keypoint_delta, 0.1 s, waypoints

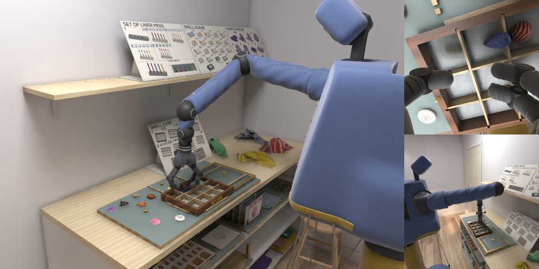R -61 689 1364, -1 100 0, 85 1 53, 45, tips 0 -35 159, 15 33 161, -15 33 160. Base. Camera 772, 1 30 95, 100 -3 0

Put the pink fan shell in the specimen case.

R485500470512499491485499510t500499500i500500500m500500500 B500500500
